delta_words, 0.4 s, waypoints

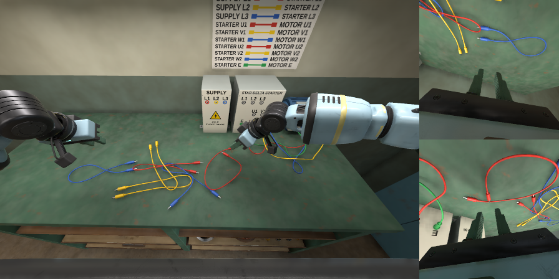R 106 429 389, -41 87 28, -58 -2 -82, 26. L -378 340 320, -10 87 49, -98 1 -21, 25. Base. Head 0 46. Camera 1347, 0 72 70, 100 0 0

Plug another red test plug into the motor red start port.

R left 23 down 83 away 17 cw 2 L up 1 B500500500
